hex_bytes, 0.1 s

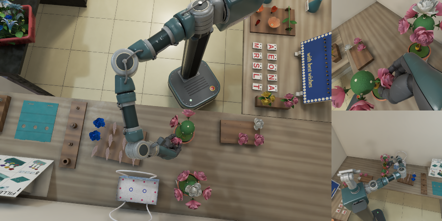R 46 972 89, 42 65 63, 60 33 -73, 13, tips 15 26 124, 15 64 126, 7 44 68, -10 41 60, -22 40 55. Base. Camera 1238, 0 97 22, 100 0 0

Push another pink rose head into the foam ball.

80E80D7F480B7F17E9FFF800800800800800800800800800800800800800800800800800800
